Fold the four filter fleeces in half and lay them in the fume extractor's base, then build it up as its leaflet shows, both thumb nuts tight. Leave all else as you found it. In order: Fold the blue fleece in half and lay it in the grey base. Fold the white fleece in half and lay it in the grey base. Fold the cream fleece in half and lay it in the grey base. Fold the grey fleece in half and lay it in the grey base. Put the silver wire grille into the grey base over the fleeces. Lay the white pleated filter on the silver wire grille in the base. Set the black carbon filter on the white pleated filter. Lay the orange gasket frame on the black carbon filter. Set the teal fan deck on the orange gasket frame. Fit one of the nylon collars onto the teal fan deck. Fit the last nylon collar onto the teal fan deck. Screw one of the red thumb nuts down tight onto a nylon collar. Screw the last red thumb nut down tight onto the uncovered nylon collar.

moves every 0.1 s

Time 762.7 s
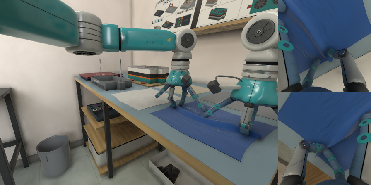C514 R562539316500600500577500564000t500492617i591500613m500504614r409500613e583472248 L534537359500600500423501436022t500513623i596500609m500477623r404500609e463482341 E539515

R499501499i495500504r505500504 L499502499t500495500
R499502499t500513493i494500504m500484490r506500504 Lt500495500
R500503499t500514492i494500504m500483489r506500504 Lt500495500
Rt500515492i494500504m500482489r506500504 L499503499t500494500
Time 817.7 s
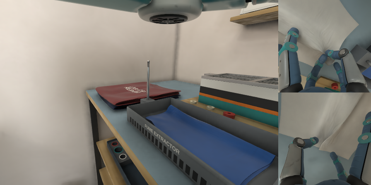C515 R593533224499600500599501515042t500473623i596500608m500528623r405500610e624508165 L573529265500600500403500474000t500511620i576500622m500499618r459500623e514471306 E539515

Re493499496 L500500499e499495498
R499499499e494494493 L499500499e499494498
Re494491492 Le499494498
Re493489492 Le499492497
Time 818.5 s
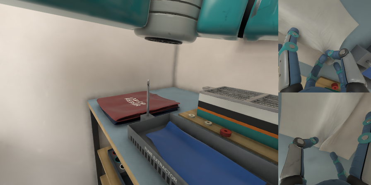C514 R591551221499600500599501514042t500473623i596500608m500528623r405500610e615518156 L571546262500600500403500476000t500511620i576500622m500499618r459500623e512482302 E539515

Re494488494 L499499499e499493496
R500498499e495489495 L500498499e499494497
Re496492496 L500498500e499494497
Re497494497 Le499495498
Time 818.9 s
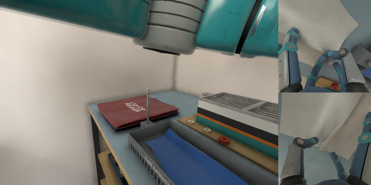C515 R589560223499600500599501514042t500473623i596500608m500528623r405500610e611523156 L569555265500600500403500476000t500511620i576500622m500499618r459500623e510488302 E539515

L499498499
hold
hold
hold
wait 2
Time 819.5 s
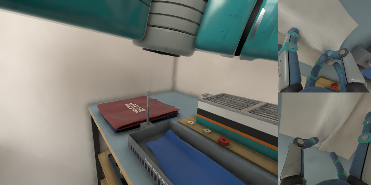C515 R589561223499600500599501514042t500473623i596500608m500528623r405500610e611523155 L569556264500600500403500476000t500511620i576500622m500499618r459500623e510488302 E539515

R499501500
R498504500500501499500
R497507500500503499500
R497509500500504500500
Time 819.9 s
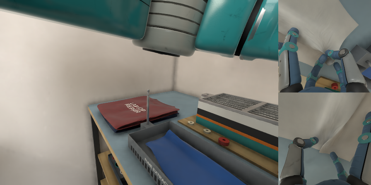C515 R588564223500600500599500511042t500473623i596500608m500528623r405500610e610524155 L569556264500600500403500476000t500511620i576500622m500499618r459500623e510488302 E539515

R497509499500503500500
R497507499
R498504500
R499502500
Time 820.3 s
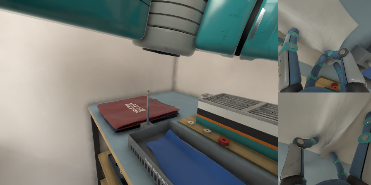C515 R587567223500600500600500509041t500473623i596500608m500528623r405500610e608526155 L569556264500600500403500476000t500511620i576500622m500499618r459500623e510488302 E539515

R500501500500501500500
R500501500t500499500
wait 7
Rt500504500m500495500r498500498
hold
hold
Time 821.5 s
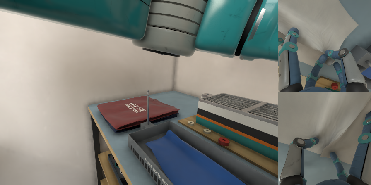C515 R587567223500600500600500509039t500474623i596500608m500526623r405500610e608526155 L569556264500600500403500476000t500511620i576500622m500499618r459500623e510488302 E539515

Rt500505500m500495500
Rm500495500
Rt500505500m500495500
Rt500505500m500494500
Rt500505500m500494500
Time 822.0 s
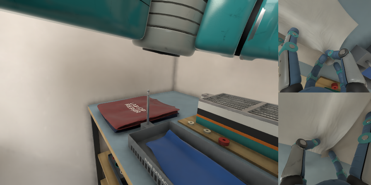C515 R587567223500600500600500509031t500478623i596500608m500522624r405500610e608526155 L569556264500600500403500476000t500511620i576500622m500499618r459500623e510488302 E539515

Rt500506500m500494500
R500501499t500506499m500493499
Rt500506499m500499499
Rt500506499
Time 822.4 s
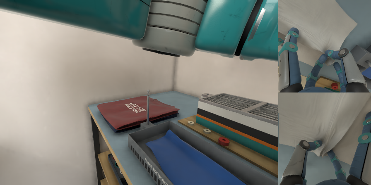C515 R588567223500600500600500508021t500484623i596500608m500518623r405500610e608526155 L569556264500600500403500476000t500511620i576500622m500499618r459500623e510488302 E539515

R499500499t500505500
Rt500505500
Rt500505500
R501501500t500505500
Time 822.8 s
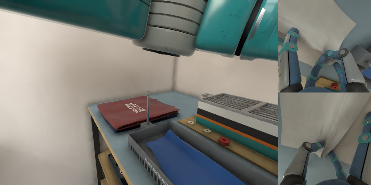C515 R587567223500600500600500509017t500489623i596500608m500520623r405500610e608526155 L569556264500600500403500476000t500511620i576500622m500499618r459500623e510488302 E539515

Rt500505500
Rt500503498m500496498
Rt500512492i496500503m500482491r501500500
R501501499t500519486i495500504m500471482r503500503
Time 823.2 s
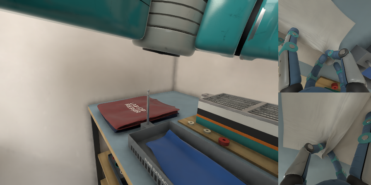C515 R588567223500600500600500509008t500495621i596500609m500516621r406500610e608526155 L569556264500600500403500476000t500511620i576500622m500499618r459500623e510488302 E539515

Rt500520485i495500504m500470480r505500504
Rt500516488i495500504m500475483r505500504
R500500500i495500504r505500504
R500500500i495500504r505500504
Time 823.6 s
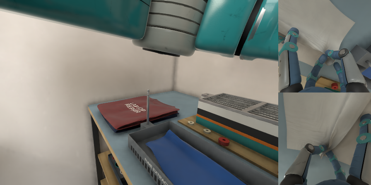C515 R588567223500600500600500508001t500498620i590500614m500511620r411500615e608526155 L569556264500600500403500476000t500511620i576500622m500499618r459500623e510488302 E539515

Ri494500504
Ri494500504m500475482
Ri494500504
R499497499i494500503 L500498500
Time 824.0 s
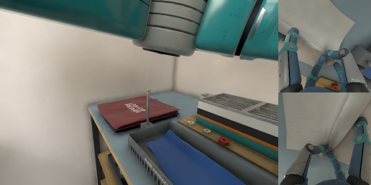C515 R588567223500600500600500508000t500497620i584500618m500511620r415500617e608526155 L569556264500600500403500476000t500511620i576500622m500499618r459500623e510488302 E539515

R499493499501498500500e504492500 L500496500
R500487500501497500500e509485501 L500493499
R500482500500496500500i496500502e514480504 L499490499
R499478499500495500500i496500502e516476505 L499488500
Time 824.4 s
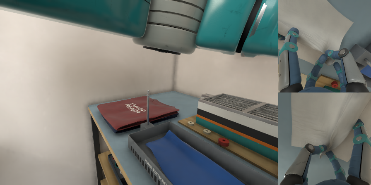C515 R587563223500600500599500512000t500497620i579500620m500511620r415500617e612521156 L569554264500600500403500476000t500511620i576500622m500499618r459500623e510487302 E539515

R499476499500494500500e516473505 L499488500
R499476499500494500500e514472505 L500488500
R500477499500495500500e511476505 L500488500
R500477500500496500500e509481505 L500486500
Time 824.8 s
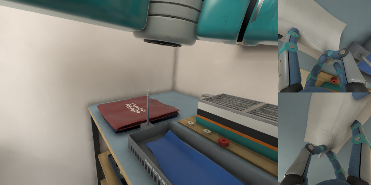C515 R587554223500600500598500520000t500497620i575500622m500511620r415500617e618510158 L569550265500600500403500476000t500511620i576500622m500499618r459500623e510485303 E539515

R501475501500496500500e508483506 L500483501
R502473503500497500500e509478507 L501480502
R503473504e509475507 L501476503
R504472506e508479507 L502473504
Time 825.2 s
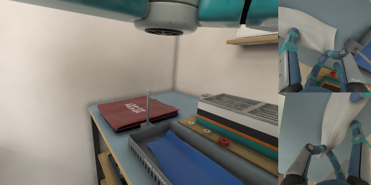C515 R588544224500600500597499524000t500497620i575500622m500511620r415500617e622501161 L570543265500600500403500476000t500511620i576500622m500499618r459500623e509480304 E539515

R504471506e507478508 L503472505
R504472507e507474508 L503472506
R504472508e506477509 L501472508
R501474511e505480514 L499474511
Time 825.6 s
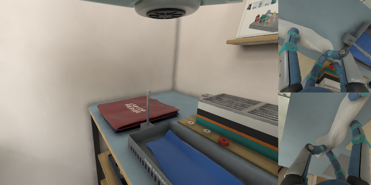C515 R591531227500600500597500524000t500497620i575500622m500511620r415500617e624491165 L571530268500600500403500476000t500511620i576500622m500499618r459500623e509474305 E539515

R497479518e505484523 L496479517
R493483524e504485531 L493483523
R490485529e503489536 L491485529
R488487531e501488538 L488488531
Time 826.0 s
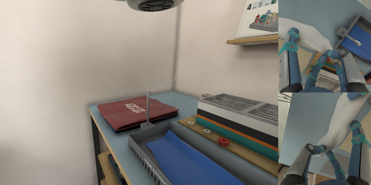C515 R588523237500600500597500524000t500497620i575500622m500511620r415500617e626484177 L569522278500600500403500476000t500511620i576500622m500499618r459500623e505470311 E539515

R486490532e499489539 L486491532
R484492533501499501500e497487537 L484493533
R482495534e493490540 L482495533
R481497534e491498541 L481497533
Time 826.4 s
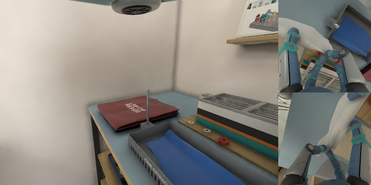C515 R582520251500600500597500525000t500497620i575500622m500511620r415500617e625479194 L562519292500600500403500476000t500511620i576500622m500499618r459500623e496468321 E539515

R480498534e489500540 L480498534
R480499534e486502540 L480500535
R480498534 L480498535
R480499533 L480499534
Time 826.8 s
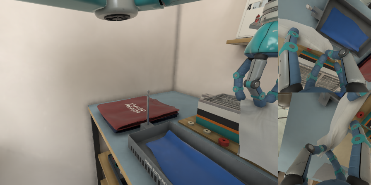C515 R574520267500600500597500525000t500497620i575500622m500511620r415500617e619480211 L554520308500600500403500476000t500511620i576500622m500499618r459500623e485469330 E539515

R480499534 L480498534
R480498534 L480499534
R480498534 L480499534
R480498534 L480499534
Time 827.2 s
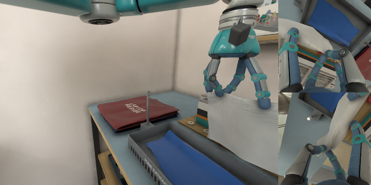C515 R566520282500600500597500525000t500497620i575500622m500511620r415500617e610479226 L545519323500600500403500476000t500511620i576500622m500499618r459500623e475469337 E539515

R480499534 L480499534
R480499534 L480498534
R480498534 L480498534
R482498531 L481499531
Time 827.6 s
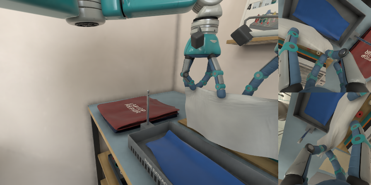C515 R557520297500600500597500525000t500497620i575500622m500511620r415500617e599478239 L537519338500600500403500476000t500511620i576500622m500499618r459500623e465470341 E539515

R485499524500500500500 L485499525
R490499516 L490499516
R495498507 L495498507
R499498501
